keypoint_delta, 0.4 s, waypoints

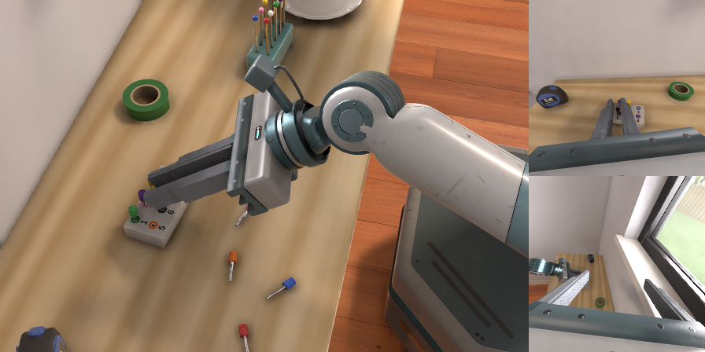R -101 279 798, -55 51 -67, -82 -16 55, 128. L -131 650 504, -84 54 6, 7 0 100, 17. Camera 710, -1 78 62, 100 2 0

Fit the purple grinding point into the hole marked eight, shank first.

R500500500500500500500500500 L487479519503513469515514469
